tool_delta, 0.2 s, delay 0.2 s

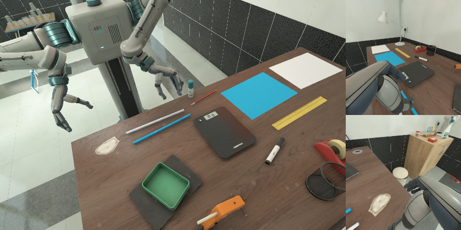R -400 492 441, 46 88 -7, -54 21 -81, 93, tips 15 -10 122, 21 103 119, 4 105 123, -13 105 119, -28 102 98. L -43 477 526, 18 79 -58, -97 3 -25, 48, tips 15 -16 122, 21 -79 123, 4 -79 123, -12 -79 120, -28 -81 107. Camera 624, -6 75 66, 100 8 0

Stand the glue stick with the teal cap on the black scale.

R500500500 L423445446522495466501t500500500r500499500l500500500
